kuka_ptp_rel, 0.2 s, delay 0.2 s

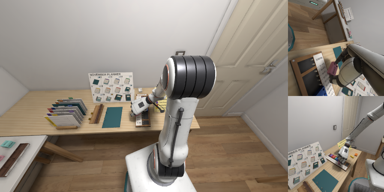R joints 22 11 135 -103 -63 23, 472 13 82, 42 8 -90, -15 99 1, 34, tips 21 28 177, 21 102 178, 9 64 89, -14 60 80, -31 59 72. Torso joints 475. Base. Camera 15 127 782, 64 -25 -73, -37 -93 0

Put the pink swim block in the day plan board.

PTP_REL {A1 2.37, A2 -0.02, A3 2.18, A4 5.07, A5 4.71, A6 -2.17}
GRIP(18.3)
